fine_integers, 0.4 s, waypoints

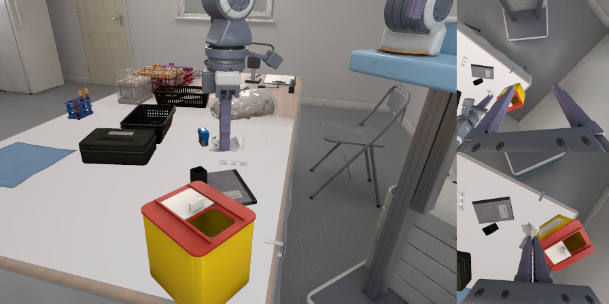R 750 -210 229, 0 -1 -100, 43 90 -1, 2. L 608 43 464, 0 0 -100, 0 100 0, 80. Camera 1004 221 457, -47 -77 -44, -86 51 3
75036,-21016,22946,-6913,-30636,85,204,60772,4333,46372,-13,31415,10,8000

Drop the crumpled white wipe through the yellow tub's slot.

82932,-10608,21645,-7765,-30421,39,169,60766,4331,46381,-12,31418,2,8000
